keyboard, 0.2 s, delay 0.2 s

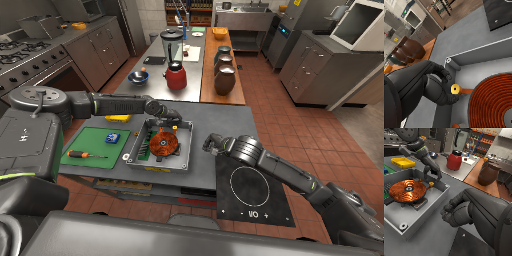R 57 474 265, -44 90 -2, -6 -1 100, 0, tips 13 36 102, 20 42 105, 4 41 105, -8 35 51, -18 34 46. L -96 540 449, -2 100 -1, -86 -2 -51, 36, tips 13 -15 104, 20 -63 105, 5 -64 105, -8 -34 55, -18 -33 50. Base. Head 6 52. Camera 626, 0 78 62, 100 0 0

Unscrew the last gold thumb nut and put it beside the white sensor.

L> f11 e14 x1
